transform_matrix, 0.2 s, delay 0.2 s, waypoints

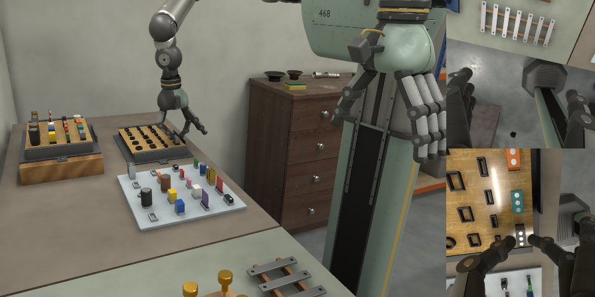R 386 -368 54, -8 1 -100, -99 15 8, 16, tips 0 -16 143, 23 86 142, 0 18 146, -23 86 142. L 399 312 273, 0 1 -100, 0 -100 -1, 126, tips 0 76 145, 23 -74 147, 0 -74 147, -23 -74 147. Base. Camera 860 598 433, -52 -77 -37, -84 55 3
right matrix: -0.151 -0.986 -0.075 0.386 -0.989 0.151 0.010 -0.368 0.001 0.076 -0.997 0.054; gripper: 0.016; thumb: 0.000 -0.016 0.143; index: 0.023 0.086 0.142; middle: 0.000 0.018 0.146; ring: -0.023 0.086 0.142
left matrix: 1.000 0.000 -0.003 0.399 0.000 -1.000 0.009 0.312 -0.003 -0.009 -1.000 0.273; gripper: 0.126; thumb: 0.000 0.076 0.145; index: 0.023 -0.074 0.147; middle: 0.000 -0.074 0.147; ring: -0.023 -0.074 0.147
base: 0.000 0.000 0.000

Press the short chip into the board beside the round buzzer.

right matrix: -0.143 -0.987 -0.069 0.410 -0.990 0.142 0.010 -0.312 -0.001 0.069 -0.998 0.074; gripper: 0.023; thumb: 0.000 -0.021 0.145; index: 0.023 0.097 0.134; middle: 0.000 0.019 0.146; ring: -0.023 0.097 0.134
left matrix: 1.000 0.001 -0.001 0.400 0.001 -1.000 0.001 0.312 -0.001 -0.001 -1.000 0.272
base: 0.000 0.000 0.001
